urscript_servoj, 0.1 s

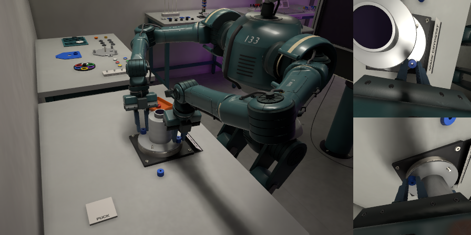R joints 82 35 -93 105 -94 68 -17, 440 -59 57, 3 29 -96, -100 8 -1, 20. L joints 90 35 -104 121 -94 62 -10, 347 41 57, -3 -29 -96, -100 8 1, 20. Torso joints 398. Base. Camera 676 739 593, -36 -78 -51, -91 40 2
servoj([1.4367, 0.6156, -1.6186, 1.8239, -1.6329, 1.1925, -0.2884]) # right
rq_move(208) # right
servoj([1.5742, 0.6138, -1.8117, 2.1061, -1.6344, 1.0758, -0.1700]) # left
rq_move(208) # left
set_torso([0.398])
set_base([0.000, 0.000, 0.0000])

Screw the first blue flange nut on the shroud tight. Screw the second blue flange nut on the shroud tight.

servoj([1.4327, 0.6005, -1.6083, 1.7754, -1.5680, 1.2194, -0.5184]) # right
rq_move(184) # right
servoj([1.5722, 0.6199, -1.8143, 2.1472, -1.7182, 1.0738, 0.0743]) # left
rq_move(173) # left
